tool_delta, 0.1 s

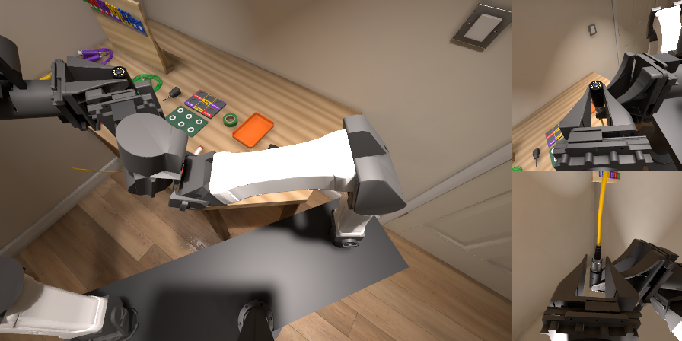R -223 278 308, -37 -17 91, -92 -8 -39, 33. L -221 225 302, 92 23 32, 29 17 -94, 22. Camera 689, 0 87 49, 100 0 0

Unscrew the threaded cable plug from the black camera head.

R495501503472497502500 L500500500500500500490
